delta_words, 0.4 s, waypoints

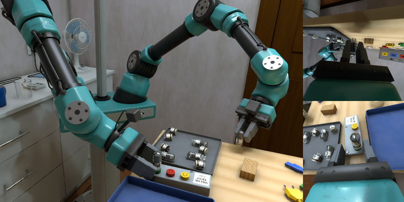R 19 330 474, 87 41 -28, -30 0 -95, 49. L 282 312 615, -54 70 -47, 66 0 -75, 18. Camera 1253, 1 34 94, 100 -4 0

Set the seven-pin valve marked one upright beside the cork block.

R right 0 close 10 L down 17 tipaway 0 close 17
